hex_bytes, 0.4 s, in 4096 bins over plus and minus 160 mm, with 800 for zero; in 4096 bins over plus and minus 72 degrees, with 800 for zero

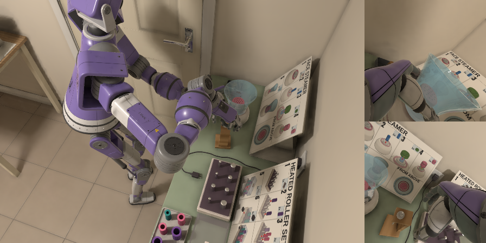R 149 954 645, 0 100 0, 93 0 -38, 70, tips 15 4 124, 24 89 125, 6 90 125, -10 41 66. L 224 1044 833, 85 20 -49, -50 0 -86, 91, tips 14 7 124, 20 -102 125, 4 -96 126, -12 -95 121. Base. Camera 1156, -2 82 57, 100 2 0

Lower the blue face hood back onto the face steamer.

8008008008008008004518008008008008008008008008008008008008038048008008008000637F88EB7DB80A7827E57FF7B88018007EB800800800800
